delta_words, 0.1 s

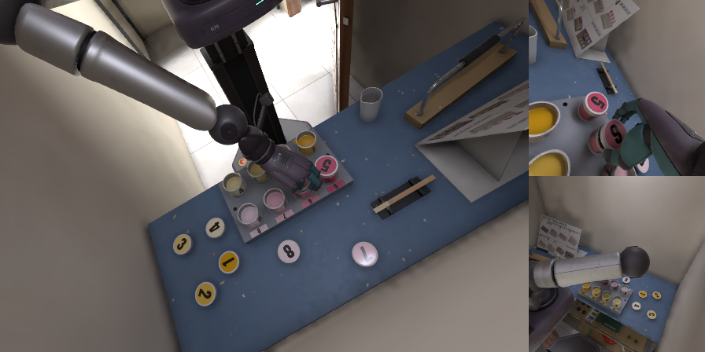R -63 589 259, 0 100 -1, 91 0 -42, 50, tips 15 14 124, 24 79 125, 5 80 125, -10 42 56, -22 41 51. Base. Camera 697, -23 88 41, 97 25 0

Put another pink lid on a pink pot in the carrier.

R down 4 away 1 close 15t502532492i498483497m500482495r500501499l500500500 B500500500
